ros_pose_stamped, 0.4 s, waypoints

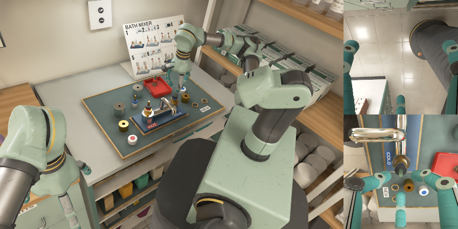R 366 -416 181, 0 0 -100, 54 -84 0, 41, tips 0 -27 147, 25 14 147, -26 14 146. L 379 247 271, 0 0 -100, 0 -100 0, 142, tips 0 82 147, 71 -41 147, -71 -41 147. Base. Camera 115 401 818, 21 -69 -69, -90 -42 14
right_pose: {position: {x: 0.3656, y: -0.4159, z: 0.1810}, orientation: {x: -0.960, y: -0.282, z: 0.001, w: 0.001}}
right_gripper: {position: 0.0407}
right_thumb: {thumb_x: 0.0000, thumb_y: -0.0273, thumb_z: 0.1469}
right_index: {index_x: 0.0247, index_y: 0.0139, index_z: 0.1469}
right_middle: {middle_x: -0.0256, middle_y: 0.0145, middle_z: 0.1465}
left_pose: {position: {x: 0.3790, y: 0.2469, z: 0.2707}, orientation: {x: -1.000, y: 0.000, z: 0.001, w: 0.000}}
left_gripper: {position: 0.1421}
left_thumb: {thumb_x: 0.0000, thumb_y: 0.0820, thumb_z: 0.1466}
left_index: {index_x: 0.0711, index_y: -0.0411, index_z: 0.1465}
left_middle: {middle_x: -0.0711, middle_y: -0.0410, middle_z: 0.1465}
base: {forward: 0.0000, left: 0.0000, turn_left: 0.000}

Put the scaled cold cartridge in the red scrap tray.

right_pose: {position: {x: 0.3652, y: -0.4173, z: 0.1416}, orientation: {x: -0.959, y: -0.282, z: 0.002, w: -0.002}}
right_gripper: {position: 0.0248}
right_thumb: {thumb_x: 0.0000, thumb_y: -0.0174, thumb_z: 0.1469}
right_index: {index_x: 0.0169, index_y: 0.0093, index_z: 0.1470}
right_middle: {middle_x: -0.0193, middle_y: 0.0113, middle_z: 0.1465}
left_pose: {position: {x: 0.3789, y: 0.2465, z: 0.2707}, orientation: {x: -1.000, y: 0.000, z: 0.000, w: 0.000}}
base: {forward: -0.0001, left: 0.0000, turn_left: 0.000}
